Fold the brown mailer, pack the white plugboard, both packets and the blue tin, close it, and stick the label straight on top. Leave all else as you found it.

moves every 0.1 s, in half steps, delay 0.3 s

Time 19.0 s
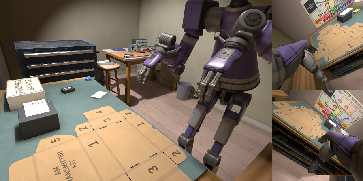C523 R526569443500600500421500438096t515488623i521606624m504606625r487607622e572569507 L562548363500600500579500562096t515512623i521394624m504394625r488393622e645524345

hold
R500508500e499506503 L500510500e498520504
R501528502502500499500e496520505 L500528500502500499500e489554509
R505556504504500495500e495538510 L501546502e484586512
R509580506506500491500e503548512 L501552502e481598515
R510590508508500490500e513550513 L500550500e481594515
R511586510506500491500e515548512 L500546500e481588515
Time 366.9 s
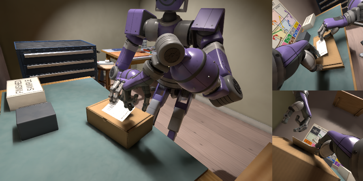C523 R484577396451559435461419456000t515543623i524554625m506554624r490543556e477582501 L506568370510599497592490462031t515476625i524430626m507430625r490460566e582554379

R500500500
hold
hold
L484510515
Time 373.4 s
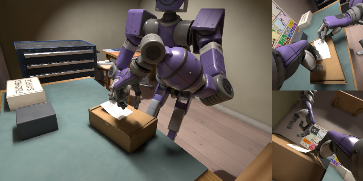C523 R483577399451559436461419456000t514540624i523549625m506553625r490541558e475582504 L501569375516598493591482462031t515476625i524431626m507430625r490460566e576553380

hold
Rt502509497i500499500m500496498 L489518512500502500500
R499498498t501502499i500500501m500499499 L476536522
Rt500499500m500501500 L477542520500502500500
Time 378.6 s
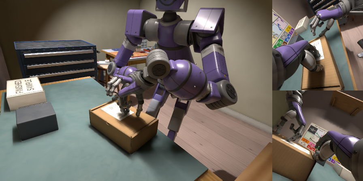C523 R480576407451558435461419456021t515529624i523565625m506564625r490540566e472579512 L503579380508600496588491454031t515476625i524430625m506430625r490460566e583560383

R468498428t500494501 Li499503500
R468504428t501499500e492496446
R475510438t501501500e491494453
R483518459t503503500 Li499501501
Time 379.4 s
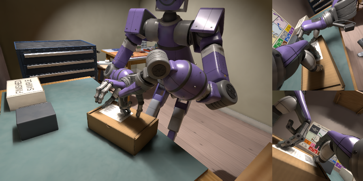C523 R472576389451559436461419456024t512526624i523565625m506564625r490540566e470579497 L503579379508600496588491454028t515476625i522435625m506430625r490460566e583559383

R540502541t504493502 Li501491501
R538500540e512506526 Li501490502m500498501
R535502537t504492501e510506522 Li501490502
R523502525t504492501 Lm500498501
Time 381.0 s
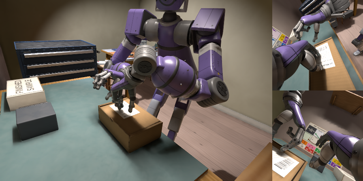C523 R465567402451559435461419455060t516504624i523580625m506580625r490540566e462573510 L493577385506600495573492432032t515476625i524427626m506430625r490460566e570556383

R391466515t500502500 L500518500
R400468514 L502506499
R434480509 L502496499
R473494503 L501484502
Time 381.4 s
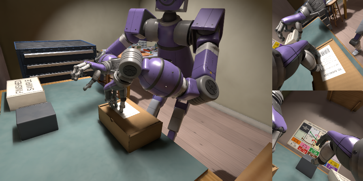C523 R443560405451559435461419455052t515512624i523580625m506580625r490540566e450559518 L488579388504600495566494425031t515476625i524430625m506430625r490460566e565556384

L490484514
L480494525
L484512520
L494522509
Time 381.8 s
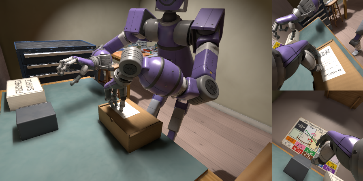C523 R434557406451559435461419455052t515513624i523580625m506580625r490540566e447554522 L488577389504600495566494425031t515476625i524430625m506430625r490460566e564556384

R502500499 L503518501
L502506499
L502494499
L507484503
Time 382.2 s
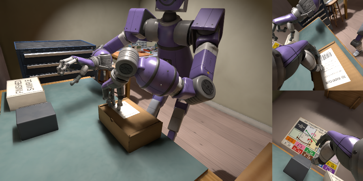C523 R434557406451559435461419456052t515513624i523580625m506580625r490540566e447554521 L485579392504600495566494425031t515476625i524430625m506430625r490460566e563557386

L536484527
L566494551
L556510543
L522520517
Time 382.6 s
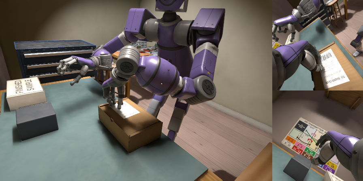C523 R434557406451559435461419456052t515513624i523580625m506580625r490540566e447555521 L488577393504600495566494425031t515476625i524430625m506430625r490460566e565557385

L503518501
L499506498
L501494497499500498500
L502484496
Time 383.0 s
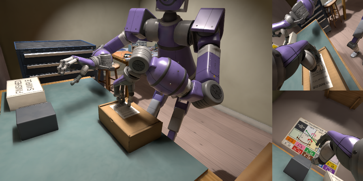C523 R434557406451559435461419456052t515513624i523580625m506580625r490540566e447555521 L495579399504600495566494425031t515476625i524431625m506430625r490460566e572561386

L510486486
L517496475
L517512478
L508522490
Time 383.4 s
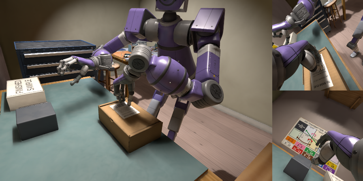C523 R434557406451559435461419456052t515513624i523580625m506580625r490540566e447555521 L496577398504600495566493425031t515476625i524430625m506430625r490460566e572560385

L502518499
hold
hold
hold
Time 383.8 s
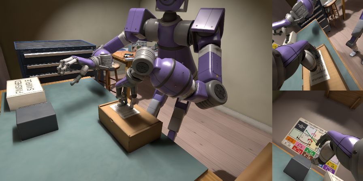C523 R434557406451559435461419456052t515513624i523580625m506580625r490540566e447555521 L498579395504600495566494425031t515476625i524431625m506430625r490460566e575560385

L500494500t500505499i500493500m500495500
L501480494t500511499i499486500m500489500
L509458473t500513500i499485500m500488500
L522444448500498500500i500492500e513458465
L534446426504490502500e533456462
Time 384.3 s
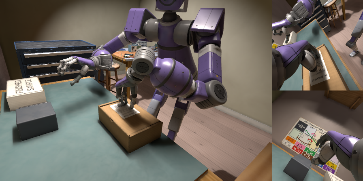C523 R434557406451559436461419456052t515513624i523580625m506580625r490540566e447555521 L498578395504600495566493425036t515478624i524427625m506427625r490460566e574560385

L542458414508482505500i501501500e545468474
L548470405510476508500i500501500e554480484
L553476402510472508500
L555478401511468510500
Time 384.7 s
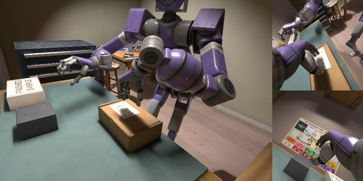C523 R434557406451559435461419456052t515513624i523580625m506580625r490540566e447555521 L504567381503600498571496429058t515490625i524416625m506417625r490460566e580552378

L557478400513468509500
L555480401513468509500
L554478399511468510500
L554476399511468510500
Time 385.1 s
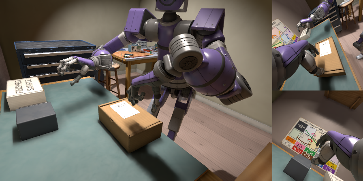C523 R434557406451559435461419456052t515513624i523580625m506580625r490540566e447555521 L515562361496600506584507446058t515490625i524417625m506417625r490460566e591549376

L552480410510472508500
L533486441506482506500
hold
L499500498
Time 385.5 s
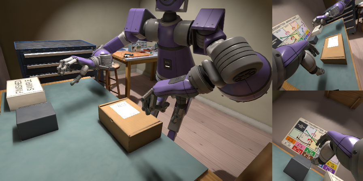C523 R434557406451559435461419456052t515513624i523580625m506580625r490540566e447555521 L526557340487598513593517467058t515490625i524417625m506417625r490460566e596544374

L498500501499500498500
hold
hold
hold
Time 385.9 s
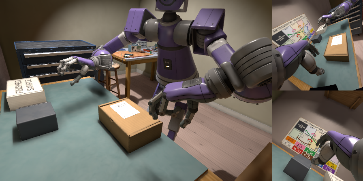C523 R434557406451559435461419456052t515513624i523580625m506580625r490540566e447555521 L527557338486598514594518470058t515490625i524417625m506417625r490460566e596543374

hold
hold
hold
hold
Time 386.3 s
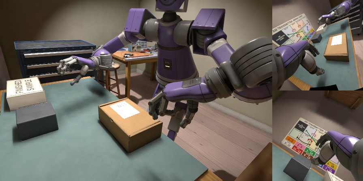C523 R434557406451559435461419456052t515513624i523580625m506580625r490540566e447555521 L527557338486598514594518470058t515490625i524417625m506417625r490460566e596543374

hold
hold
hold
hold
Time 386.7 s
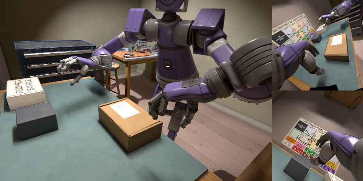C523 R434557406451559435461419456052t515513624i523580625m506580625r490540566e447555521 L527557338486598514594518470058t515490625i524417625m506417625r490460566e596543374

done
